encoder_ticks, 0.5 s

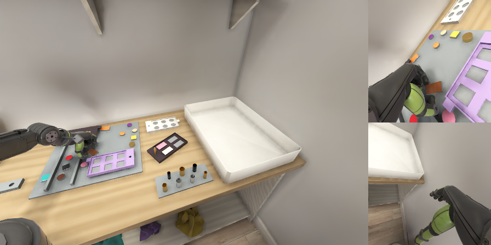R joints 88 82 -60 134 -100 87 -130, 378 -303 243, 0 0 -100, 100 0 0, 96, tips 15 -12 123, 21 106 124, 4 106 125, -13 107 122, -28 104 102. L joints 80 102 -102 93 86 -32 8, 360 610 23, -1 0 -100, -97 -24 1, 22, tips 17 -21 106, 16 -73 108, 6 -44 74, -10 -40 66, -22 -39 59. Torso joints 344. Base. Camera 100 35 546, 73 31 -61, 39 -92 0
3048,2981,1369,3568,914,3041,574,96,15,-12,123,21,106,124,4,106,125,-13,107,122,-28,104,102,2960,3212,892,3106,3027,1679,2135,22,17,-21,106,16,-73,108,6,-44,74,-10,-40,66,-22,-39,59,344,0,0,2048

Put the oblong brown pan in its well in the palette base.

3048,2981,1369,3568,914,3041,574,96,15,-12,123,21,106,124,4,106,125,-13,107,122,-28,104,102,2959,3210,894,3107,3023,1677,2141,22,17,-21,107,16,-73,108,6,-44,74,-10,-40,66,-21,-39,59,344,0,0,2048
